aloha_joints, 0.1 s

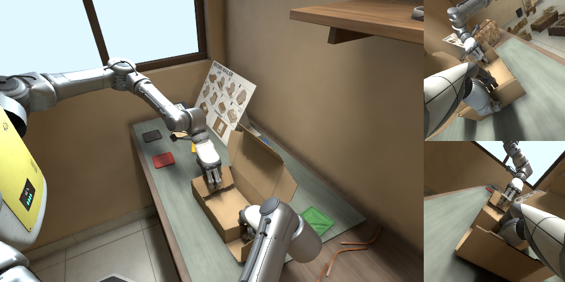R joints 42 50 -44 90 112 -65 -64, 601 -181 37, -6 27 -96, -4 96 27, 0, tips 18 48 133, 18 60 135, 7 48 67, -11 47 60. L joints 69 50 -84 107 94 -33 -25, 589 49 57, 1 -9 -100, -7 99 -9, 35, tips 15 -31 134, 26 -81 135, 7 -82 135, -11 -44 67. Torso joints 729. Base. Camera 362 -557 690, 31 76 -58, 91 -42 -6
[1.213, 0.871, -1.471, 1.860, 1.636, -0.575, -0.432, 0.34, 0.015, -0.031, 0.134, 0.026, -0.081, 0.135, 0.007, -0.082, 0.135, -0.011, -0.044, 0.067, 0.737, 0.874, -0.762, 1.575, 1.949, -1.142, -1.114, 0.00, 0.018, 0.048, 0.133, 0.018, 0.060, 0.135, 0.007, 0.048, 0.067, -0.011, 0.047, 0.060, 0.729, 0.000, 0.000, 0.000]

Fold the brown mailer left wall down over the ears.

[1.212, 0.867, -1.479, 1.854, 1.631, -0.581, -0.430, 0.19, 0.015, -0.033, 0.133, 0.026, -0.079, 0.135, 0.007, -0.080, 0.135, -0.011, -0.044, 0.067, 0.740, 0.861, -0.769, 1.574, 1.942, -1.140, -1.107, 0.00, 0.020, 0.078, 0.117, 0.024, 0.027, 0.117, 0.007, 0.048, 0.068, -0.011, 0.046, 0.060, 0.728, 0.000, 0.000, 0.000]
